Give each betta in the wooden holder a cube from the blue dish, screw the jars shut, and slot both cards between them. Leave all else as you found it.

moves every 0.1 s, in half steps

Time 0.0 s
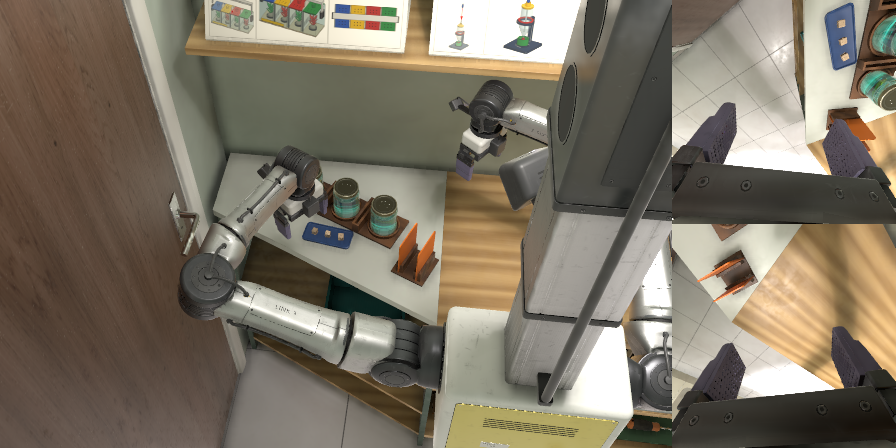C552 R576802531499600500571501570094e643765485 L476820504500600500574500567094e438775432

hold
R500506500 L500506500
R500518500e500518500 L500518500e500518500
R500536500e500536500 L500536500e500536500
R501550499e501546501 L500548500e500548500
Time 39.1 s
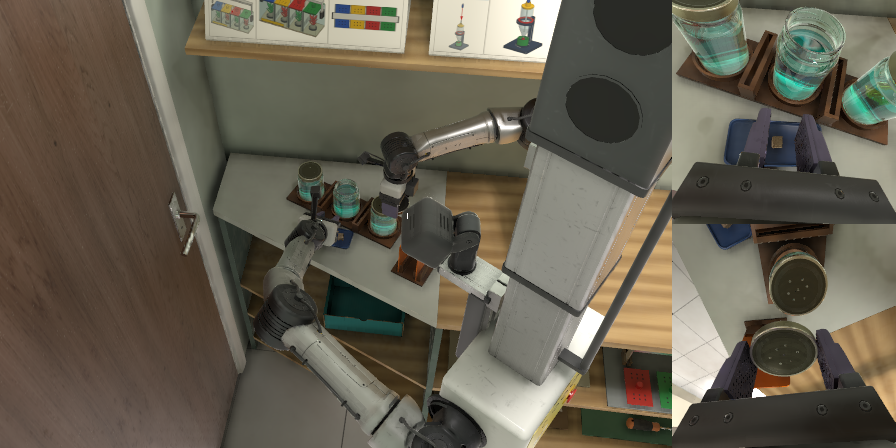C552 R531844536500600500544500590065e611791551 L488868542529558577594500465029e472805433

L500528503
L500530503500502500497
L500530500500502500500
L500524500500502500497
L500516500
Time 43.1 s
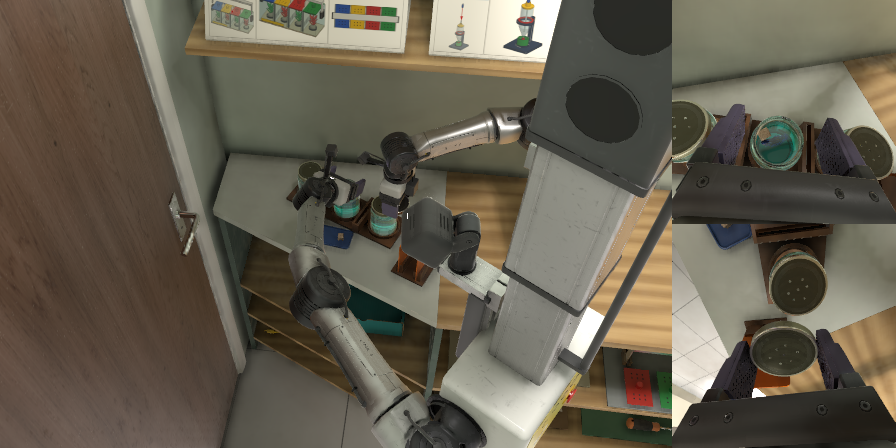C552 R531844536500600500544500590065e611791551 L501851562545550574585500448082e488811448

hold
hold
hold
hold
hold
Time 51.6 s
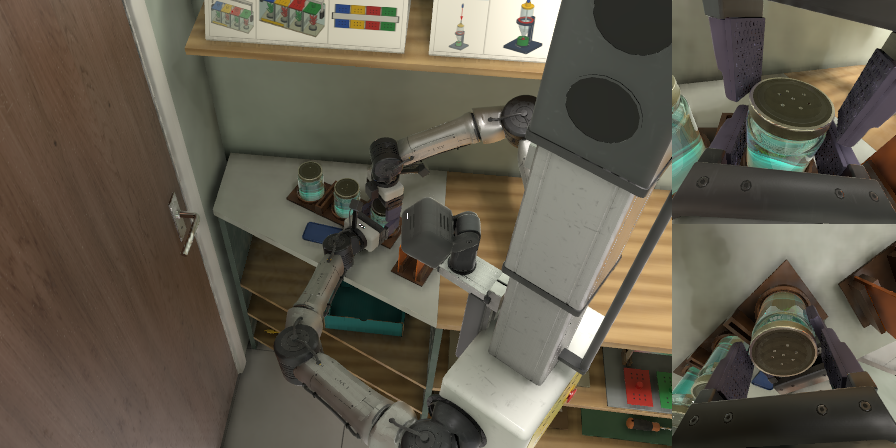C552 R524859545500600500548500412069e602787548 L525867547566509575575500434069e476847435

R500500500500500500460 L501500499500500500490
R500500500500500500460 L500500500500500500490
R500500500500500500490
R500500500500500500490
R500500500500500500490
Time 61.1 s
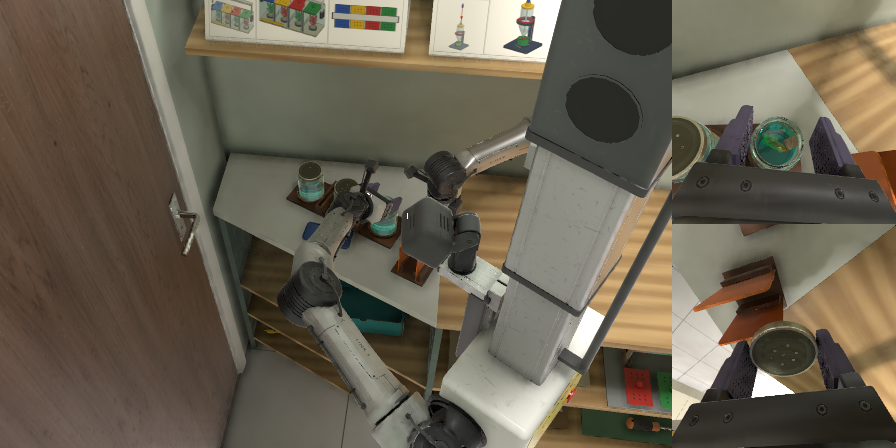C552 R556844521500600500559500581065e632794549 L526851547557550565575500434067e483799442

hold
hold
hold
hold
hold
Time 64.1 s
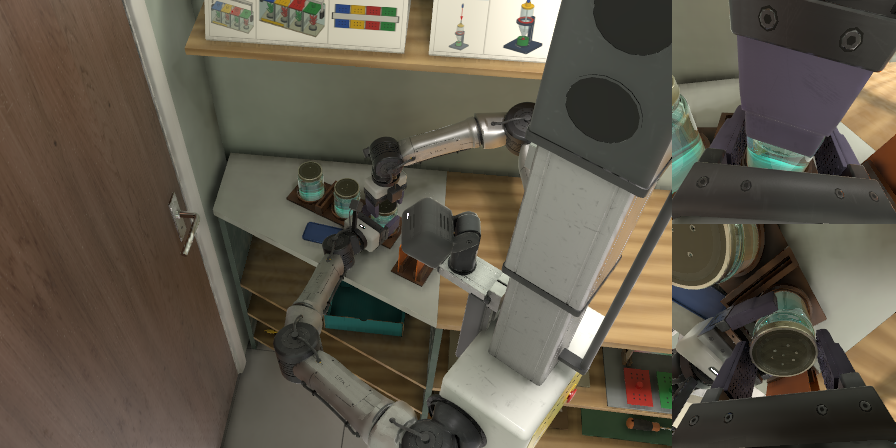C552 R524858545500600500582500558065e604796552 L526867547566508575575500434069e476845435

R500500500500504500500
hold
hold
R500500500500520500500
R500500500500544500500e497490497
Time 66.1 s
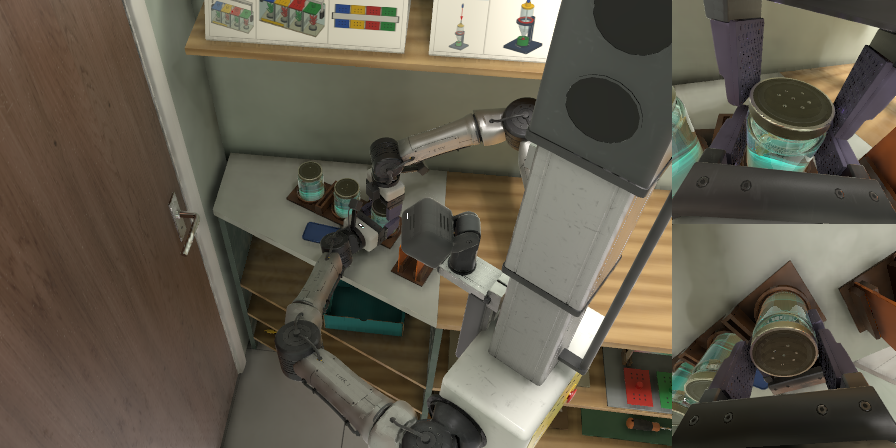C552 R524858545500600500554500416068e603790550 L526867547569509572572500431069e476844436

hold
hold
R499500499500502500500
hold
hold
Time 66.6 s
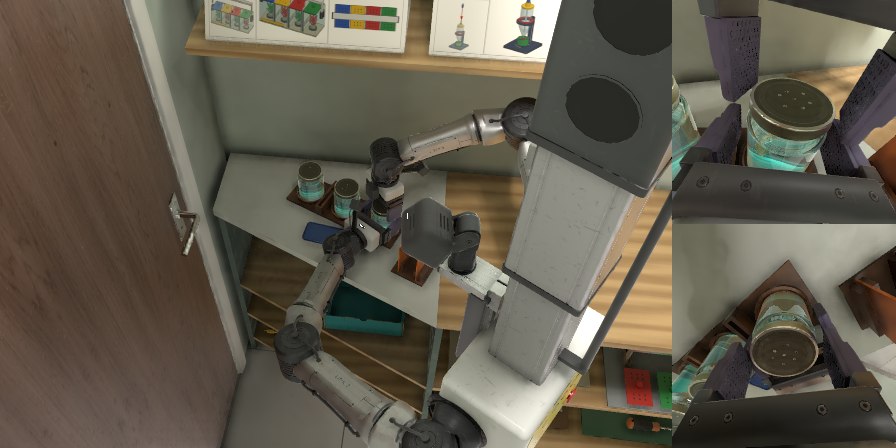C552 R524859545500600500551500414078e603790550 L526867547566508575575500434085e476845435

R500498500 L500498500
R500486500 L499494499
R500468500 L499482499
R500438500 L496450496
R501408499 L493418493
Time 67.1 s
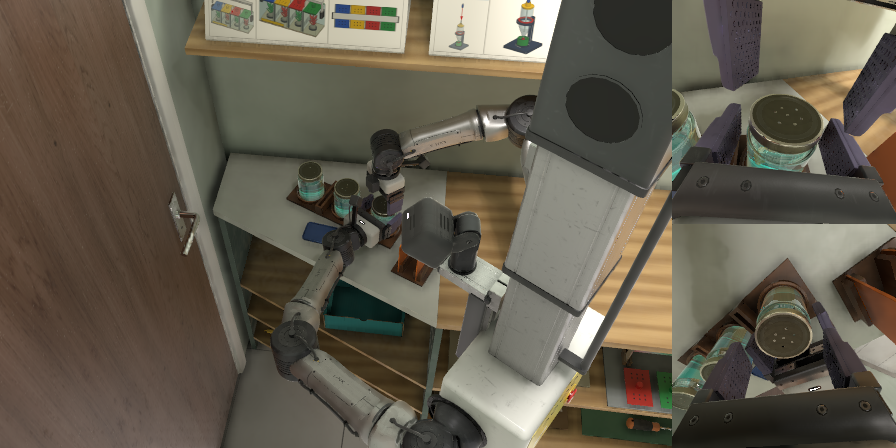C552 R524849545500600500551500414078e604788549 L525859546565508575575500434085e474842434

R509392495500502500500e519454482 L488398487
R514394489e526452481 L483396483
R523414486504502507500 L482414478
R529440489510500513500 L485440481
R530472499517494523500 L492470489
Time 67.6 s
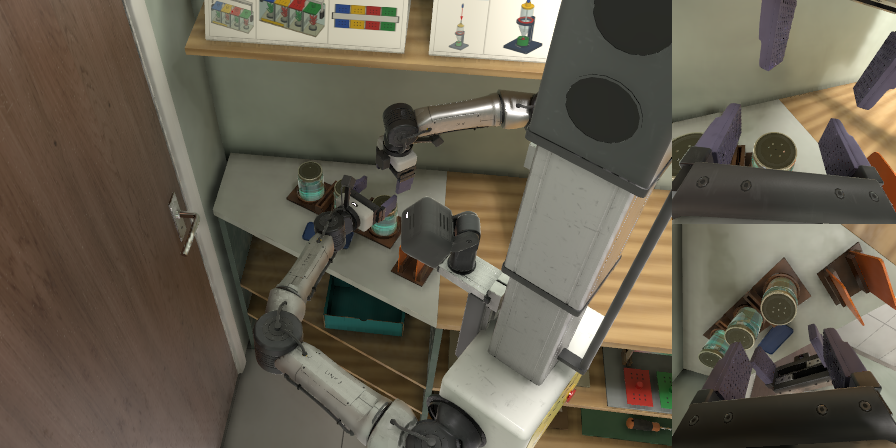C552 R530827543493600505550508414078e613778545 L521838542565509575575500434085e467824430

R525494512523488533500 L499488496
R522506520529484539500
R522506520529482542500
R522504517530482543500
R522504517530484543500
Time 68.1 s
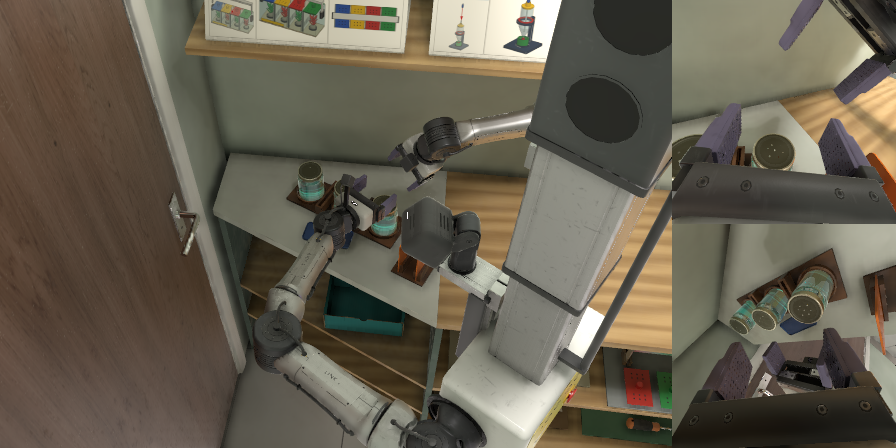C552 R536827548455585526551548429078e635788547 L521837542566508575575500434085e466823429

R521504516527484540500
R521502516526484536500
R517500512522488529500
R510502507514494520500
R504502504507496510500
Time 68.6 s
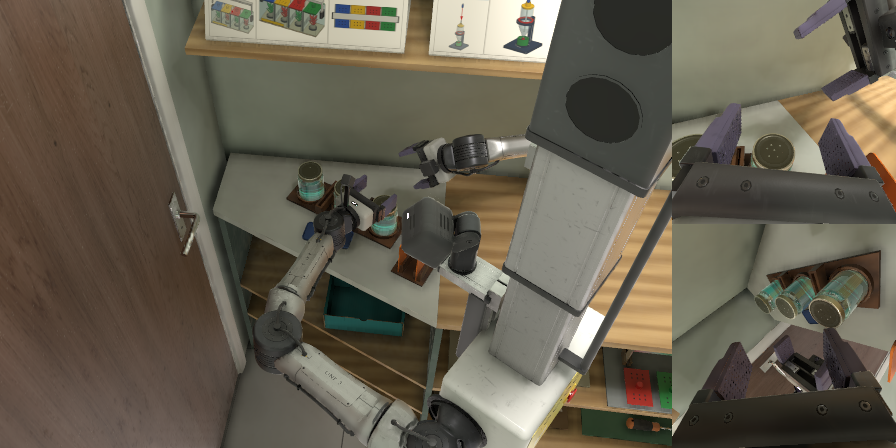C552 R540828551431565534542573445078e652804546 L521837542566508575575500434085e466823429

R501500501
hold
hold
B500500495
B500500481
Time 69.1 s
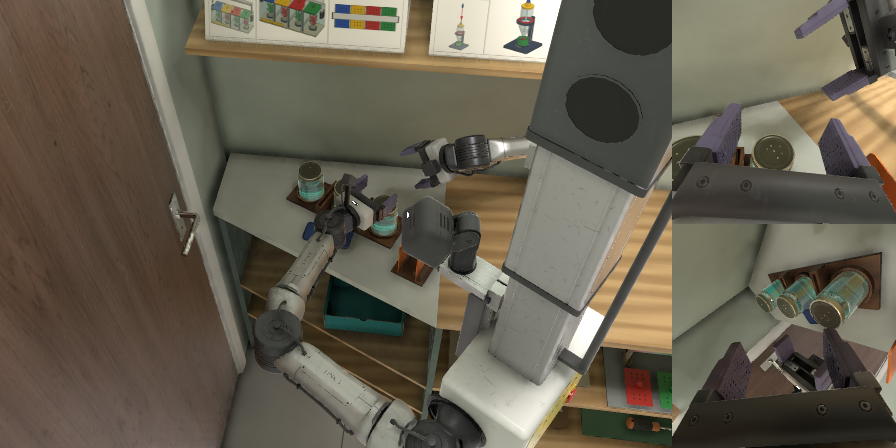C552 R541828551431564534541573446078e653805545 L522837542566509574575500433085e467823430

B500500462
B500500448
B500500444
B500500449
B500500462
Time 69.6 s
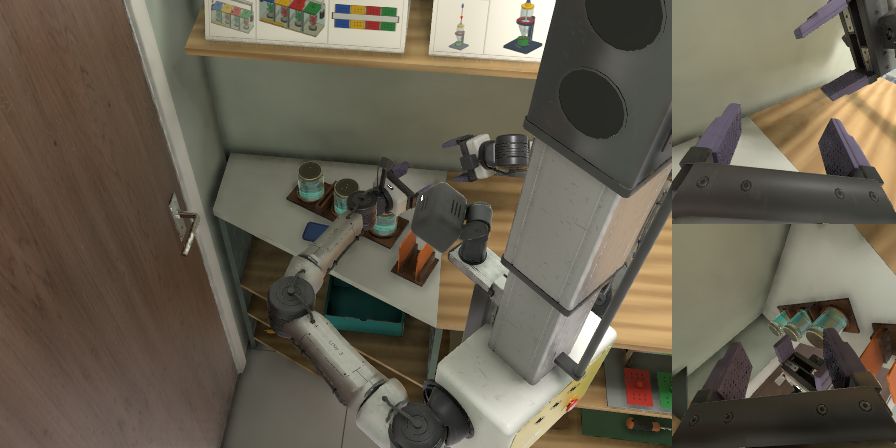C552 R568828557439564546531573439078e675805531 L548837551579508561561500421085e472823450

B500500482
hold
hold
hold
hold
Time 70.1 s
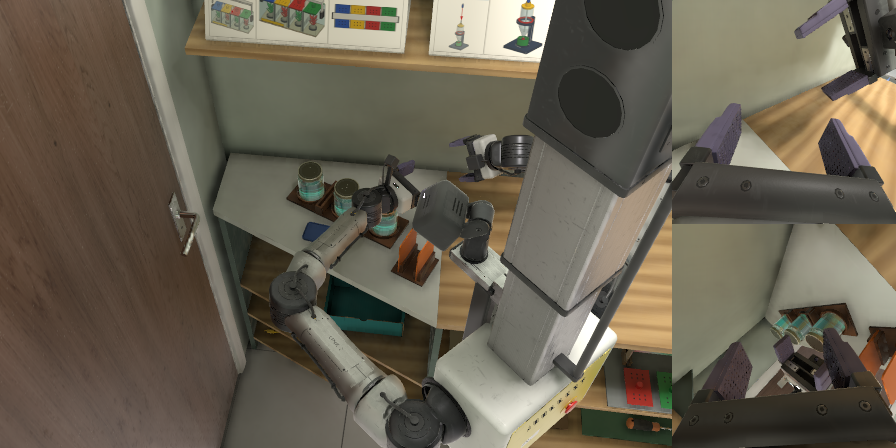C552 R570828557440564547530573439078e679805528 L549837552580508560560500420085e473823453

hold
hold
hold
L492500474499500499460
L481500446494498497460
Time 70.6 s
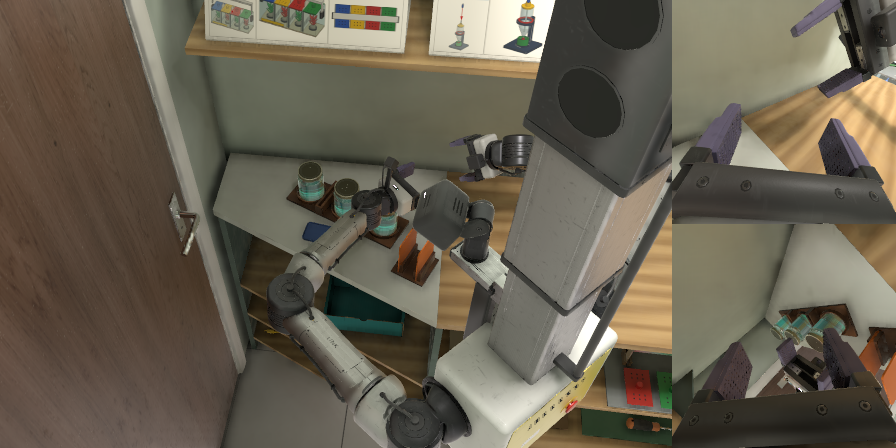C552 R570828557440564547530573439078e679805528 L549837548580508560560499420085e472824452

L466504413486490505460
L460508392478480515460
L457510383473468526464
L457516389467460535500e482330429
L461514407470462535500e508340445
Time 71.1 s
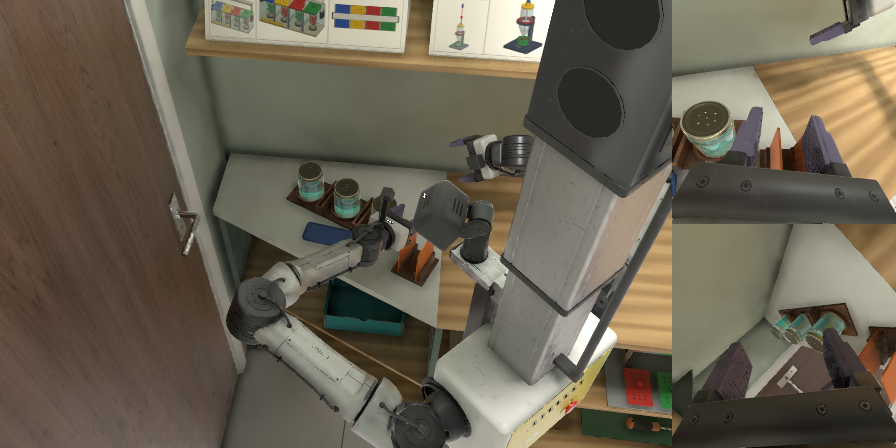C552 R570828557439564547530573439078e679805528 L538840520557537573580496439040e458799433

L469512430477472528500
L481506460487484518500
hold
L500502500
hold
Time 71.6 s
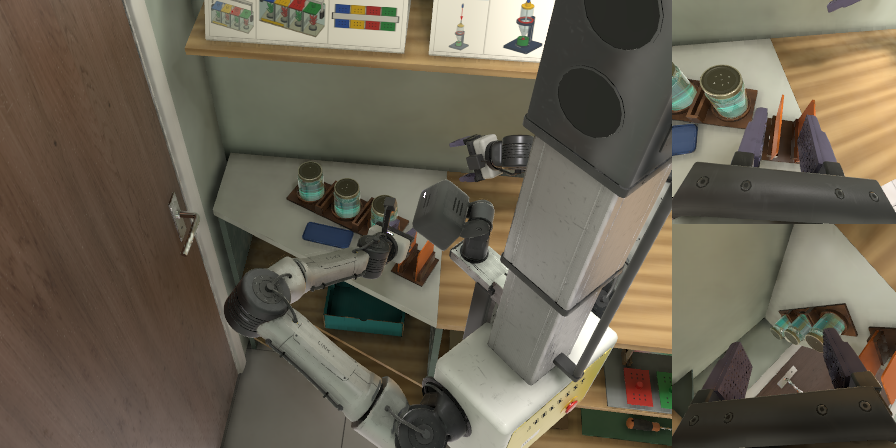C552 R570828557440564547530573439078e679804528 L535841513545548575585500448036e461782428

hold
hold
L503508506500500500480
L508516511
L514526520
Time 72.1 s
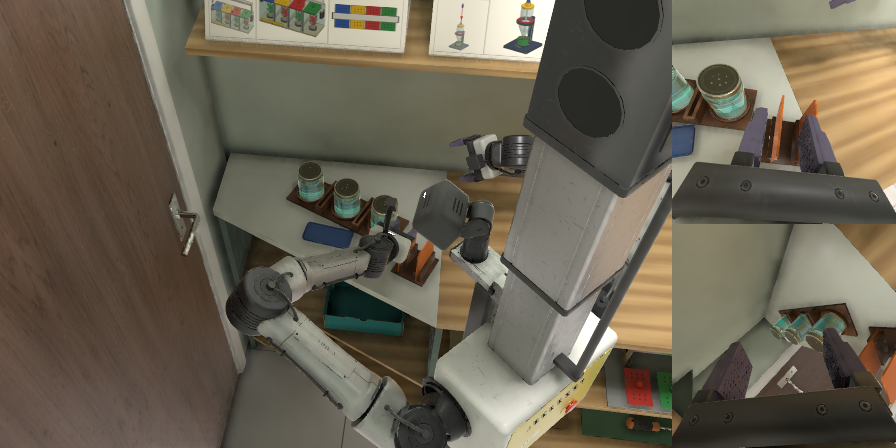C552 R570828557440564547530573439078e679804528 L536843514546549575585500448036e461784430

L517532523
L514534523
L514532520
L510524516
L507518510500500500472
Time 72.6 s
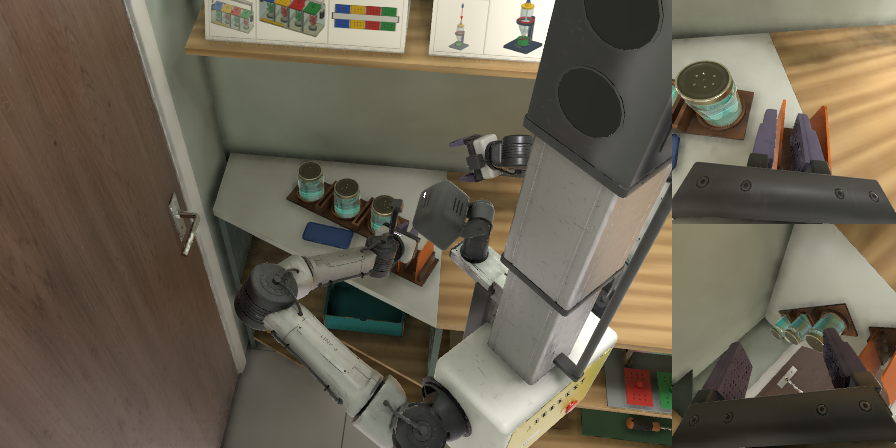C552 R570828557440564547530573439078e679804528 L539851520546549575585500448014e463792437

L503510506
L500506503
L500502500
hold
hold
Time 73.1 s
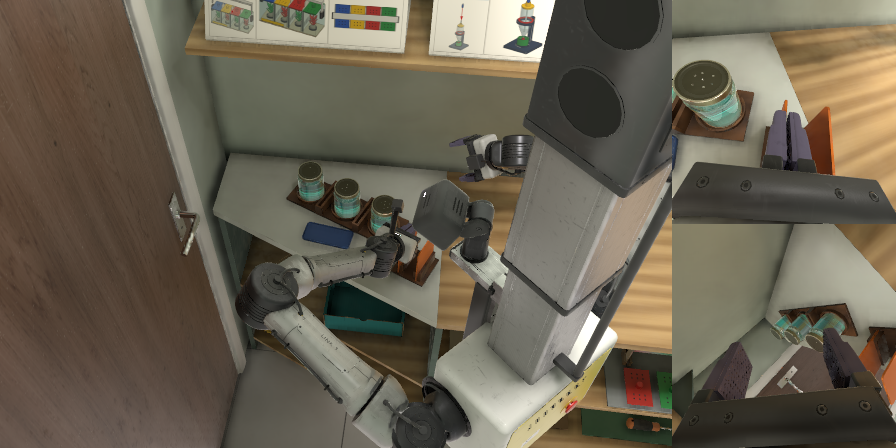C552 R570828557440564547530573439078e679804528 L540852521545548575585500448002e463793438

L500490500
L500476500
L500454500
L499438501
L493424507
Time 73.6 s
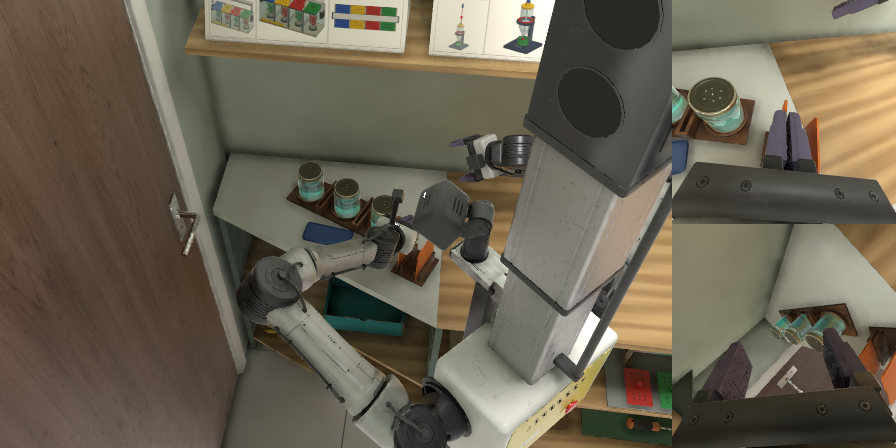C552 R570828557440564547530573439078e679804528 L539841521546548575585500448002e466784436

L483416517
L471416531
L458422543
L445440558
L431460572
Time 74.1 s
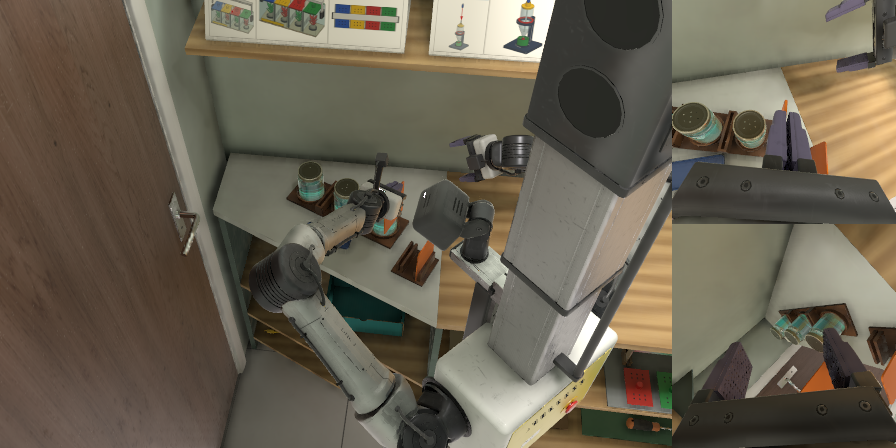C552 R570828557440564547530573439078e679804528 L528822532546549574585500448002e475765430

L419482583
L412494587e526516542
L409500590e526530550
L410498592e519548557
L412500590e504570559
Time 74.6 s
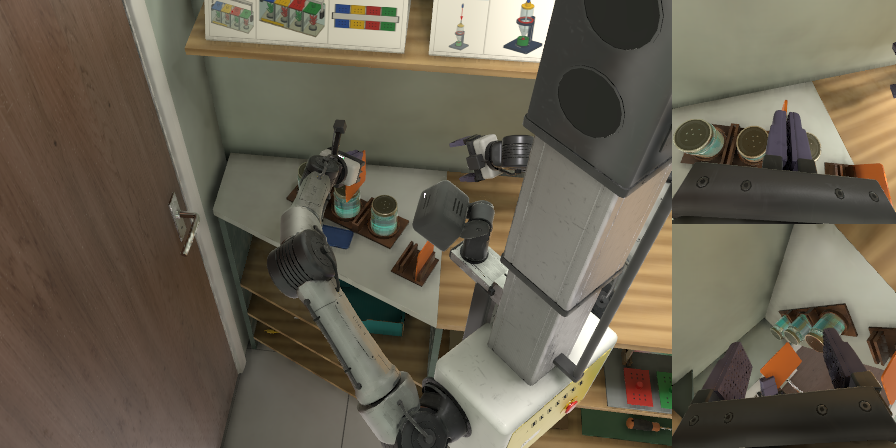C552 R570828557440564547530573439078e679805528 L505820555546549574585500447002e482771442

L413504586e497590561
L426516573e499598557
L442530558e505596548
L464548535e496582534
L481564518500498500500e488568517
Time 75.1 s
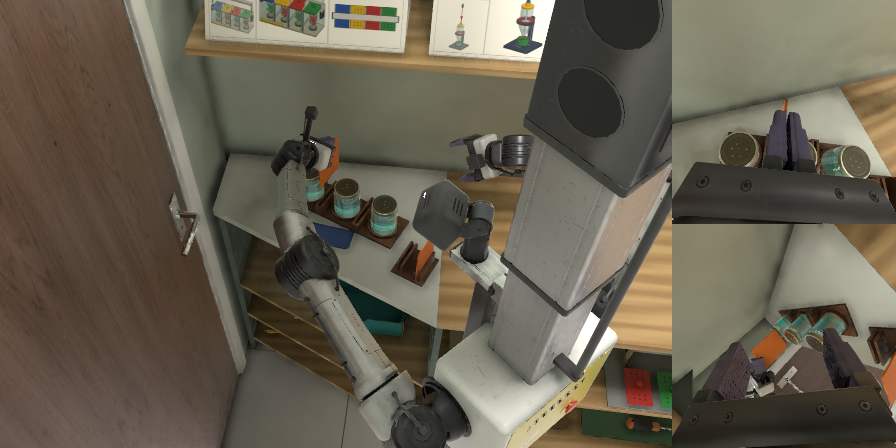C552 R570828557440564547530573439078e679805528 L490826570546549574585500447002e482794455

L491574505
L496572501
L500558500
L501540501
L501520501
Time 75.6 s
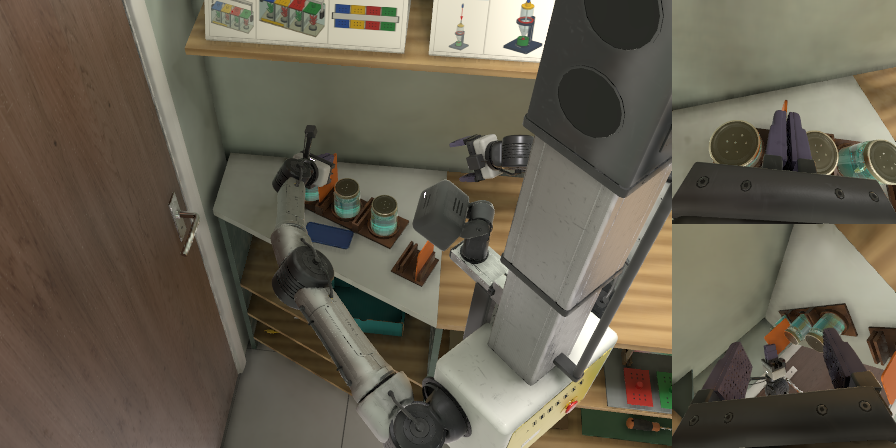C552 R570828557440564547530573439078e679804528 L489843570545549575586500448002e479805456

hold
hold
L500504500
L500512500
L500520500
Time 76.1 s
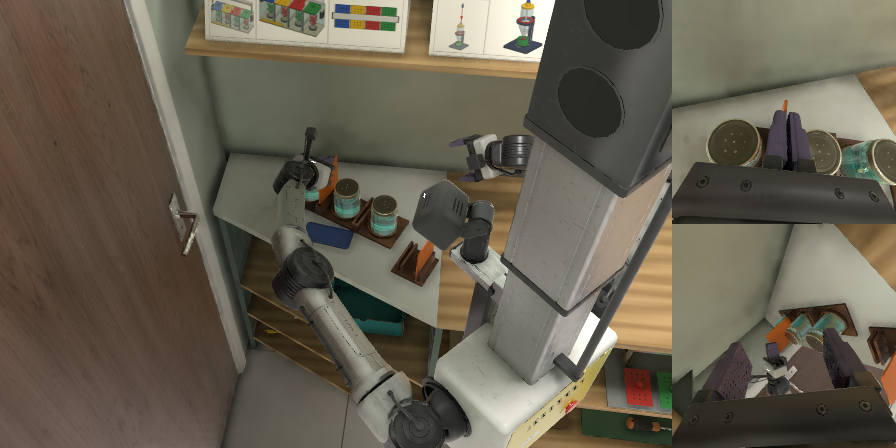C552 R570828557440564547530573439078e679805528 L489845571545549575585500448002e479806457

L500524500
L500528500
L500528500
L500522500
L500516500
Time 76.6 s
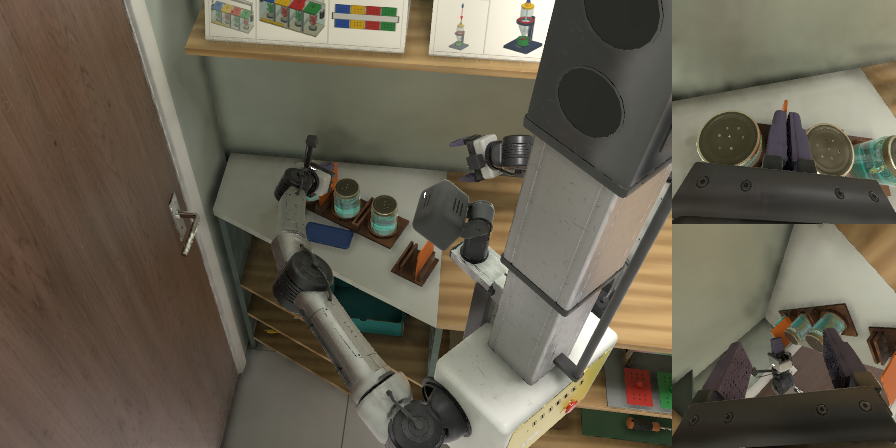C552 R570828557440564547530573439078e679805528 L489851571545549575585500448002e479810457

L500508500
hold
L501502499
hold
hold
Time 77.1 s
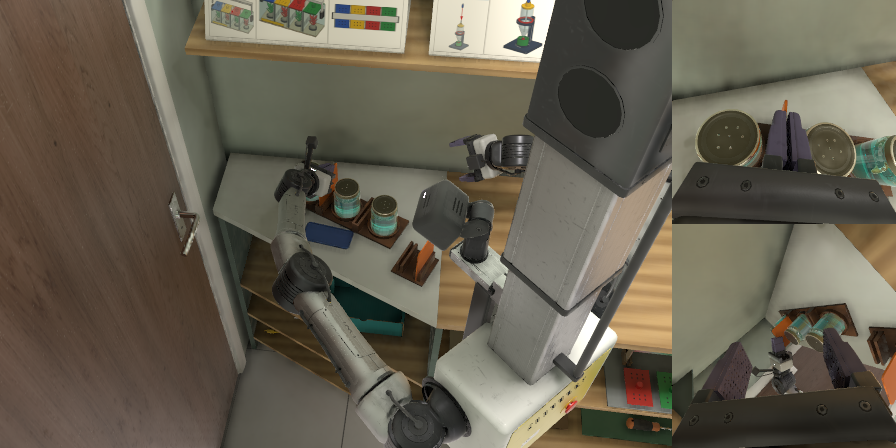C552 R570828557440564547530573439078e679804528 L489851571545548575586500448002e478811457

hold
L500502500500500500515
hold
hold
hold
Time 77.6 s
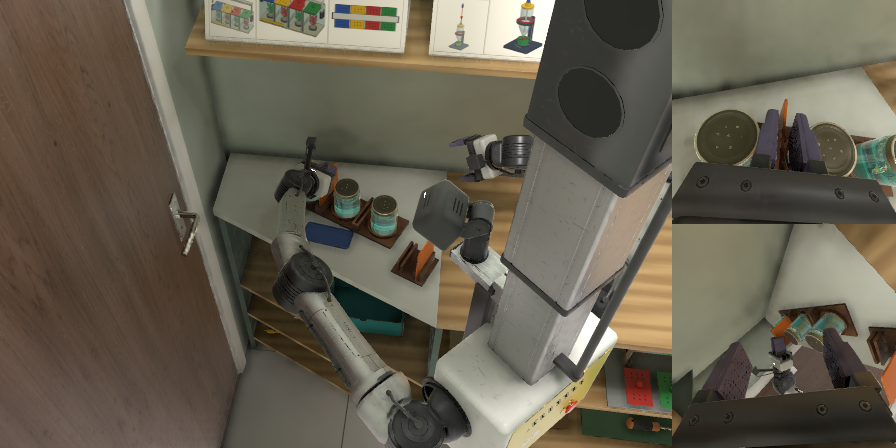C552 R570828557440564547530573439078e679805528 L489852571545548575586500448017e479811457

hold
L500500500
hold
L500496497
L499490496
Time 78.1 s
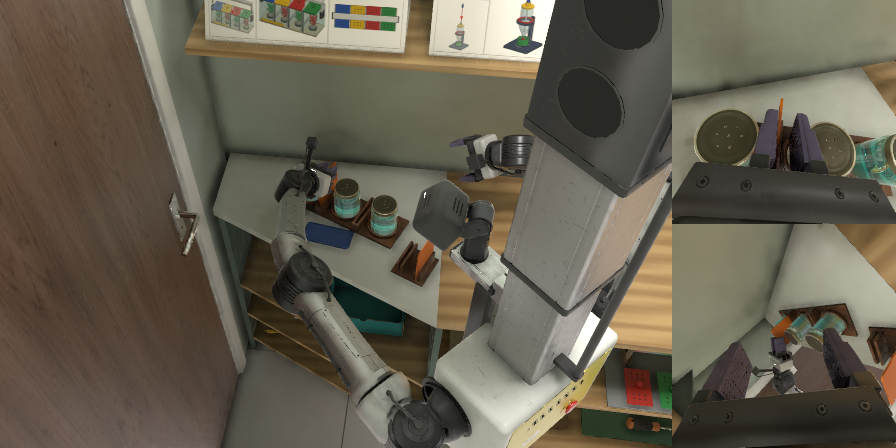C552 R570828557440564547530573439078e679805528 L489851570545548575585500448017e478811457

L494474494
L493462487
L503456475
L518458461500500500519
L541472441
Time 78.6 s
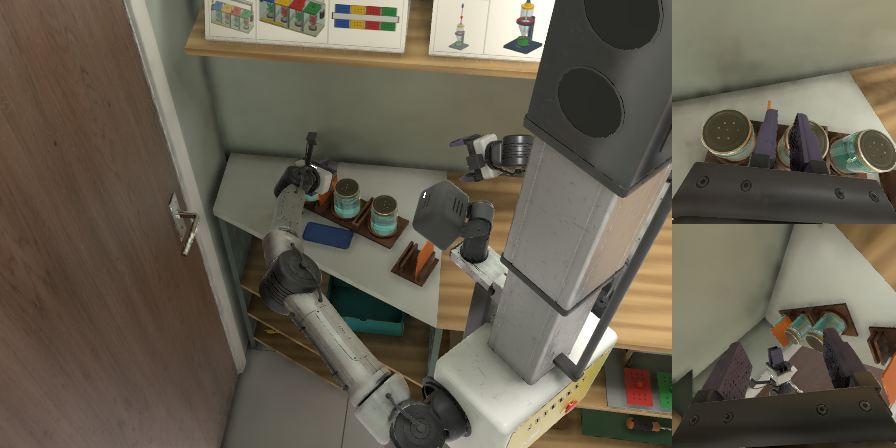C552 R570828557440564547530573439078e679805528 L491842564545548575586500449017e473801451

L562486426e467432446
L578496417
L582502413
L584502411
L584500411
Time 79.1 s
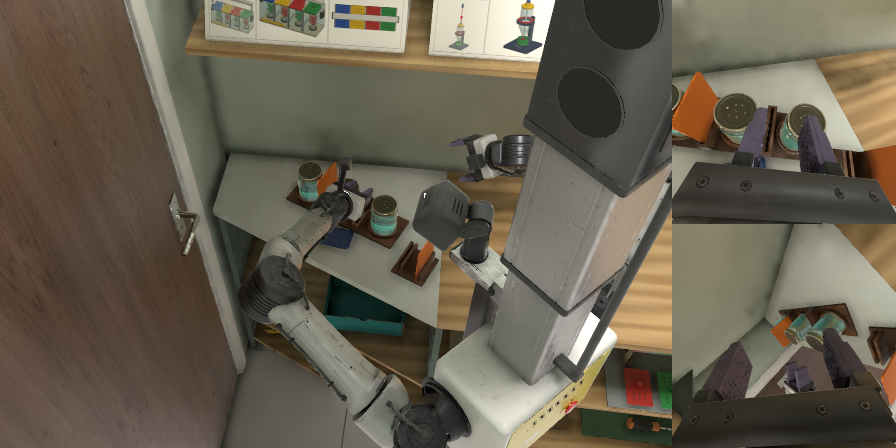C552 R570828557440564547530573439078e679805528 L510841544545548575586500449036e466786437

L584500411
L585502413
L585502413499502499500
L584502414
L579500415e511476495
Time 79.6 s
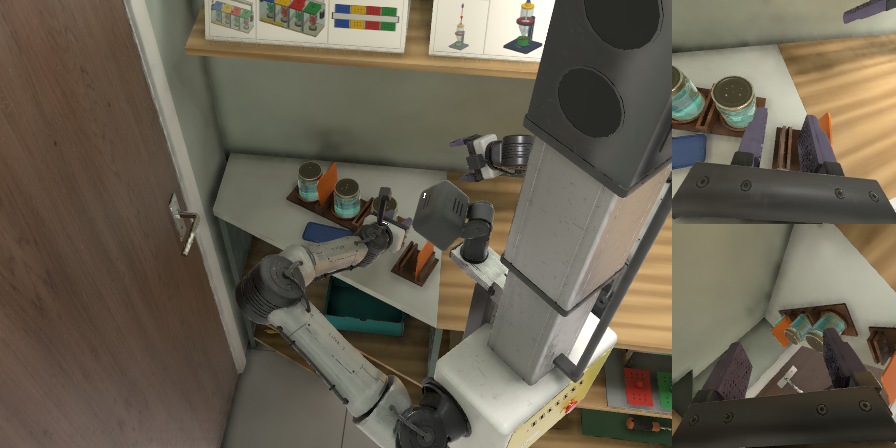C552 R570828557440564547530573439078e679805528 L534841518545548575586500448036e467776431

L574502421e514480500
L556502440e513486504
L538502461e510492504
L519500482
hold
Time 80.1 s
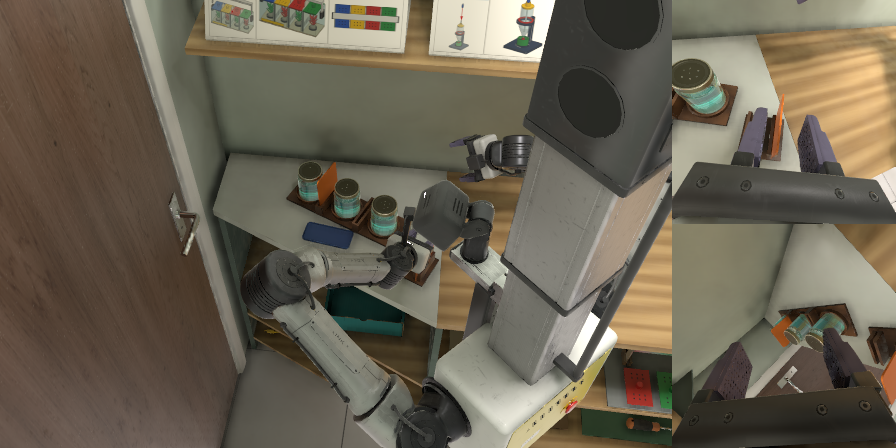C552 R570828557440564547530573439078e679805528 L545841506545548575586500448036e470773432

hold
hold
L503508506500500500480
L507516513
L514526520
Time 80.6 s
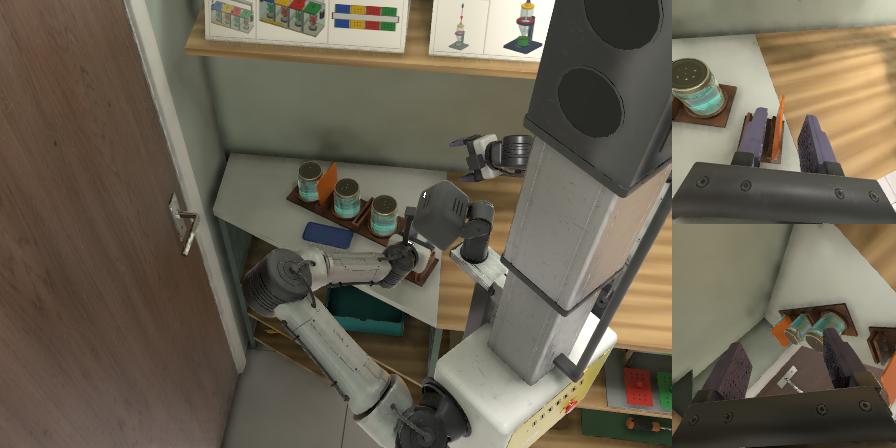C552 R570828557440564547530573439078e679805528 L546843508545548575585500448036e470774434

L518532524
L517534523
L512530521
L508526514
L507518510500500500484
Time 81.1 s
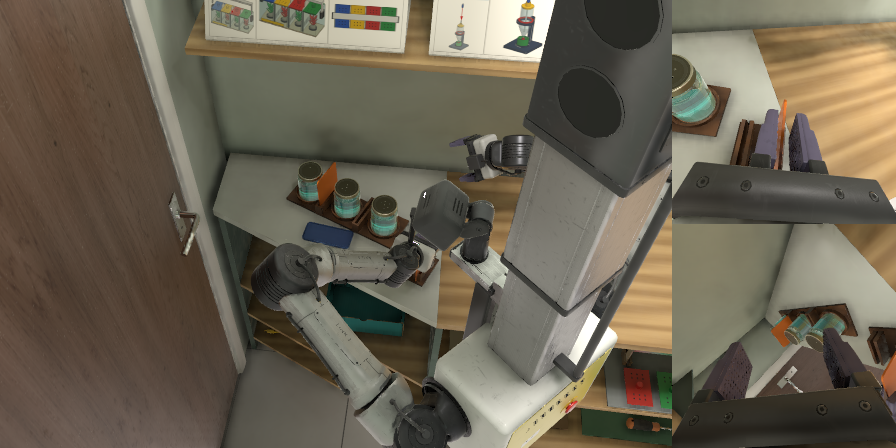C552 R570828557440564547530573439078e679805528 L550851513546548575585500448011e473782442

L504512504
L501504504
hold
hold
hold
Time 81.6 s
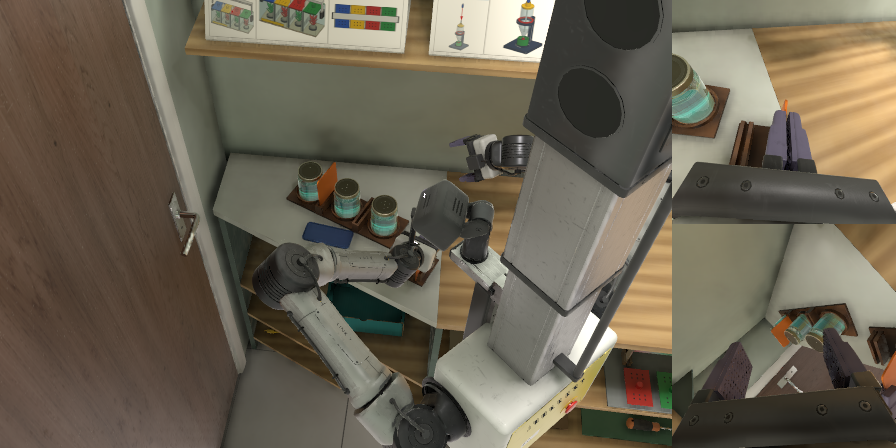C552 R570828557440564547530573439078e679805528 L550852514546549575585500448002e473783443

L501492499
L501478499
L500454500
L499438501
L493424507
